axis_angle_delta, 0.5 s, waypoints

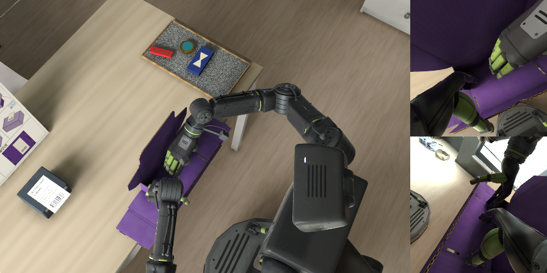R 443 -109 803, 1 1 -100, 13 99 1, 95, tips 15 -7 124, 21 104 124, 4 104 126, -12 105 121, -28 102 103. L 422 24 819, -37 -13 -92, -93 5 36, 96, tips 15 13 122, 21 -104 125, 6 -107 124, -17 -108 120, -28 -101 104. Base. Camera 159 422 2306, 16 -39 -91, -89 -46 4

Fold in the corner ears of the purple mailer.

right position: -3.2 -7.6 6.6; rotation: 0.27 0.49 -0.83 19.7; gripper: 9.6; thumb: 0.0 -1.4 -0.6; index: 0.0 1.1 -0.5; middle: 0.0 1.2 -0.5; ring: 0.0 1.0 -0.4; little: 0.0 1.0 -0.7
left position: -0.5 0.0 -0.8; rotation: -0.31 0.92 0.22 2.2; thumb: 0.0 0.1 0.0; index: 0.0 -0.2 0.0; middle: -0.2 0.1 0.1; ring: 0.4 0.7 0.2; little: 0.0 0.0 0.0
base: 0.0 0.0 0.0
